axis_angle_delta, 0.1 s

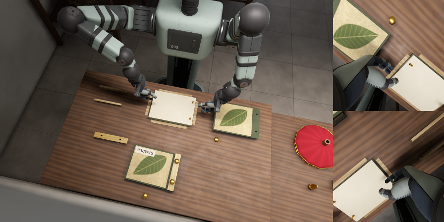R 335 -98 77, -1 81 -59, 0 -59 -81, 10, tips 13 23 104, 13 56 105, 6 36 58, -8 33 51. L 333 139 75, 0 -81 -58, 1 -58 81, 21, tips 13 -22 105, 20 -57 105, 5 -56 105, -8 -35 49. Base. Camera 802 45 1020, -40 -6 -91, -21 98 2

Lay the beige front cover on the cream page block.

right position: 0.1 4.8 0.5; rotation: -0.04 -1.00 0.00 0.4; gripper: 1.1; thumb: 0.0 -0.1 0.1; index: 0.0 0.1 0.1; middle: 0.0 0.0 0.2; ring: 0.0 0.0 0.3
left position: 0.1 4.7 0.6; rotation: -0.63 0.68 -0.38 0.2; gripper: 2.2; thumb: 0.0 0.0 0.0; index: 0.0 0.0 0.0; middle: 0.0 -0.1 0.0; ring: 0.0 0.2 0.5
base: 0.0 0.0 0.0
